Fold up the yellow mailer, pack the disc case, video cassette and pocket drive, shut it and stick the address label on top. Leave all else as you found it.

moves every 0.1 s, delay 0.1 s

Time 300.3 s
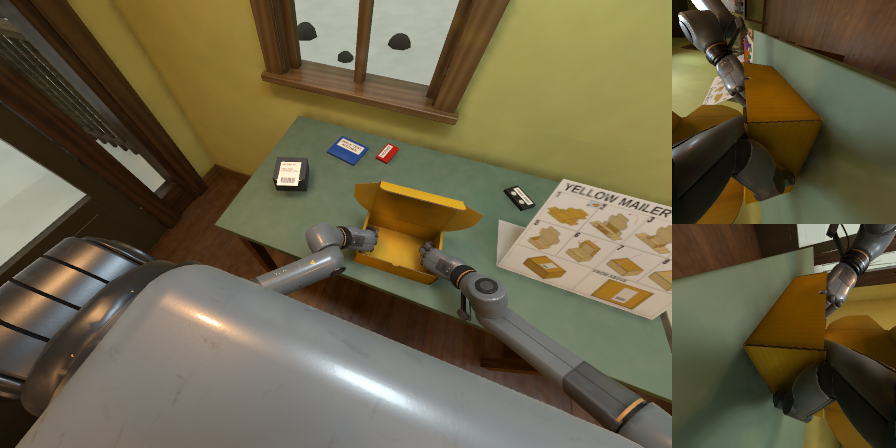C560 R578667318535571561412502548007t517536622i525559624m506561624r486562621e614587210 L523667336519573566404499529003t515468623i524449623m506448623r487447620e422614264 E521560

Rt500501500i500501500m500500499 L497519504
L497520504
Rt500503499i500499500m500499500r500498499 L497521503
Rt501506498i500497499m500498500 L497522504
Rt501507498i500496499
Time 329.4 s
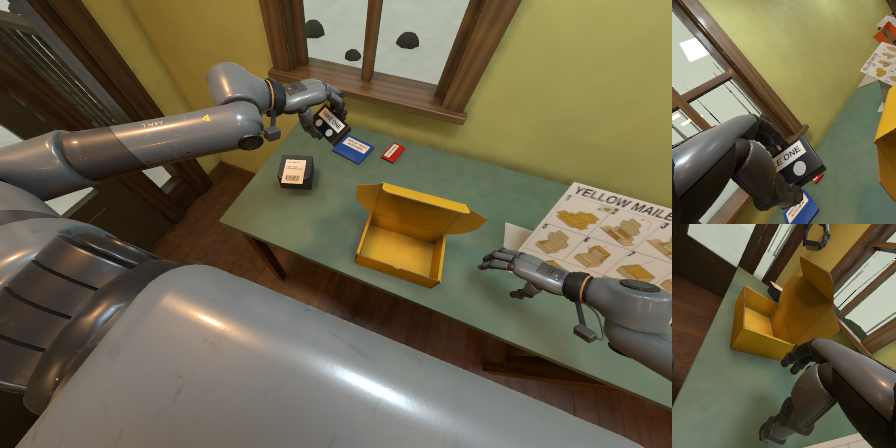C560 R609646292492599512439485578082t517498624i528596624m506596624r483596621e624547202 L495587368538589526424546453052t517488624i527419624m506419625r484419621e386554294 E521560

L514543465504512510500
L514544464503512511500
L514544464503513511500
L515544464503513511500
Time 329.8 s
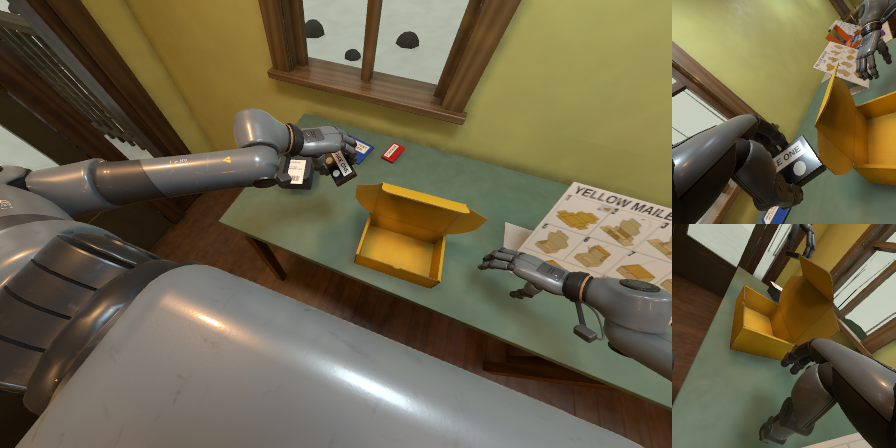C560 R609646292492599512439485578082t517498624i528596624m506596624r483596621e624547202 L501607353528593524411534470052t517488624i527419624m506419625r484419621e387562294 E521560

L515544464503512511500
L515543464503513510500
L517542464503513510500
L525537466503511509500
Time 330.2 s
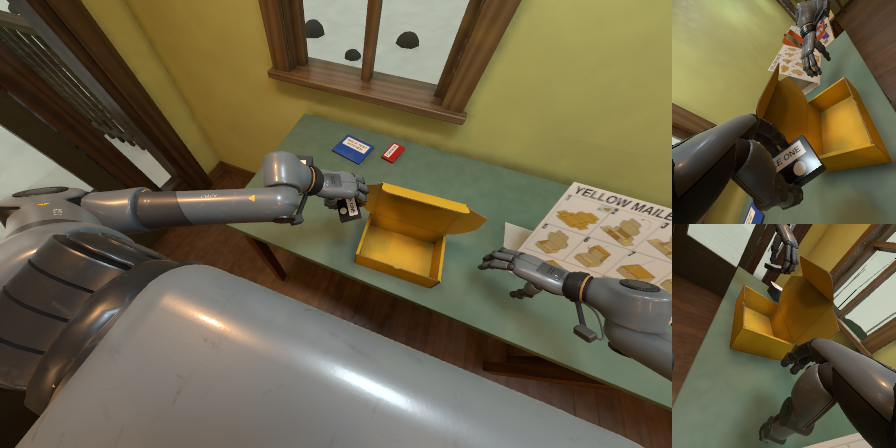C560 R609646292492599512439486578082t517498624i528596624m506596624r483596621e623547202 L507627337517595525402520490052t517488624i527419624m506419625r484419621e392574295 E521560

L535528468503509507500
L546516472503506504500
L553506477503504501500t501475496i499514499m500509498r500503500
L555501479503503500500
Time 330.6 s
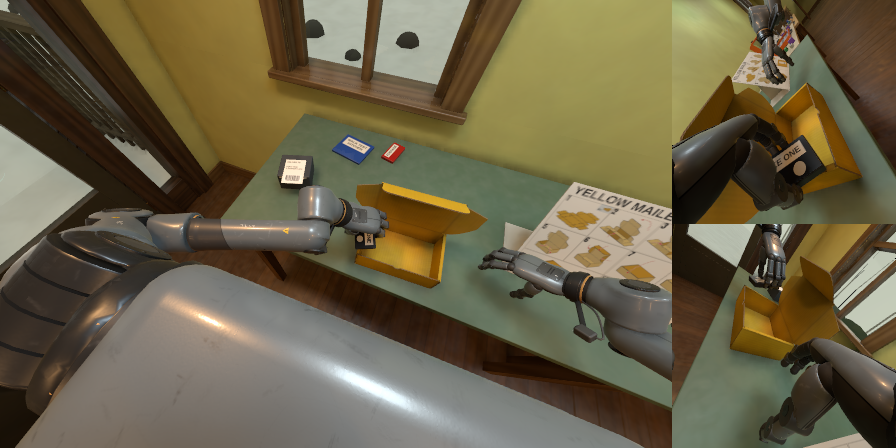C560 R609646292492599512439486578082t517498624i528596624m506596624r483596621e624547202 L522640323510596528401509505052t517488624i527419624m506419625r484419621e406592298 E521560

L555501480502503500500
L553502481502503499500
L549503485502503499500
L536509495500502500500
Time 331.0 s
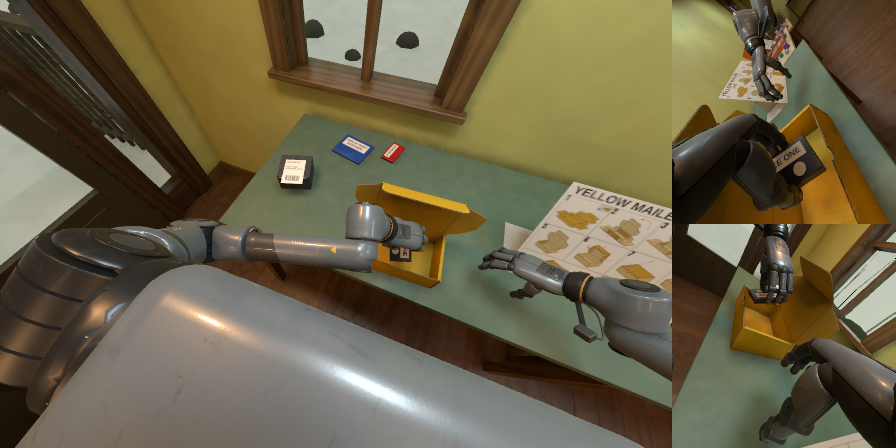C560 R609646292492599512439486578082t517498624i528596624m506596624r483596621e623547202 L546641314511594531401508510052t516488624i527419625m506419625r484419621e429604300 E521560

L521515504498501500500
L509511505498500500500
hold
hold
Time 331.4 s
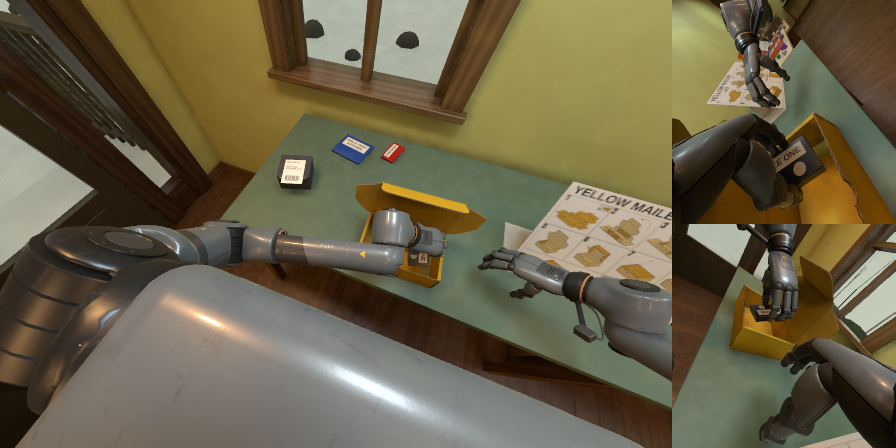C560 R609646292492599512439485578082t517498624i528596624m506596624r483596621e623547202 L558646314511595530401507512052t516488624i527419625m506419625r484419621e440606301 E521560

hold
L501515504493500502500
L502529507487500504500
L502531507485500504500
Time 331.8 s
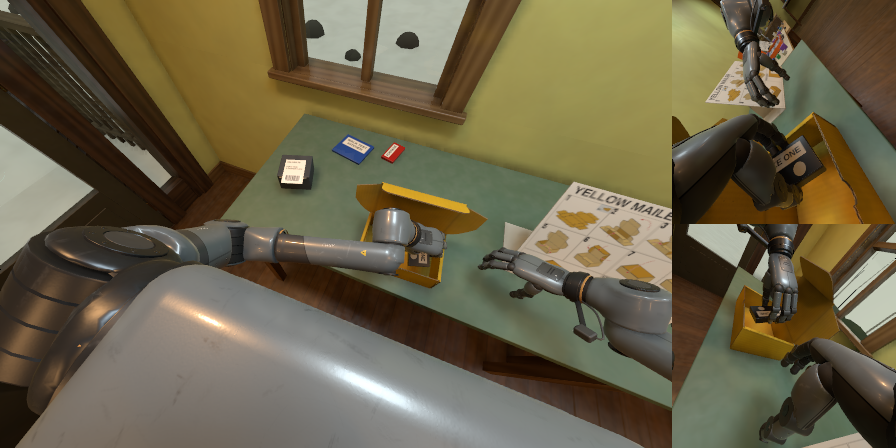C560 R609646292492599512439485578082t517498624i528596624m506596624r483596621e624547202 L558648314509596526401507511052t516488624i527419625m506419625r484419621e441606302 E521560

L502527504486500504500
L501521502489500504500
L500517501490500503500
L500513501492500502500
